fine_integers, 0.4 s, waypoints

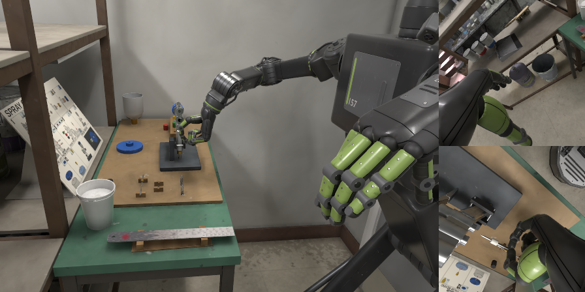R 507 -304 146, 92 -4 -39, -38 4 -92, 0, tips 19 39 106, 21 53 108, 6 45 63, -10 43 56, -22 42 51. L 334 386 351, 0 0 -100, -100 0 0, 96, tips 15 12 123, 21 -106 124, 4 -106 125, -13 -107 122, -28 -104 102. Base. Camera 559 648 534, -17 -90 -40, -98 17 4
50695,-30418,14585,-14472,15474,-10110,0,1853,3941,10646,2120,5257,10835,631,4525,6252,-1006,4302,5550,-2186,4162,5052,33366,38613,35146,22198,-22202,8,9600,1505,1197,12309,2111,-10564,12424,395,-10617,12530,-1256,-10691,12154,-2814,-10437,10222,0,0,0

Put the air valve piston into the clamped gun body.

50660,-31164,14416,-14319,15443,-9822,0,2030,4736,10229,2072,4513,10340,632,4442,6297,-1020,4330,5530,-2147,4162,5052,33349,38588,35157,22206,-22211,23,9600,1502,1197,12309,2112,-10563,12425,394,-10617,12531,-1257,-10692,12154,-2815,-10436,10223,2,-11,1
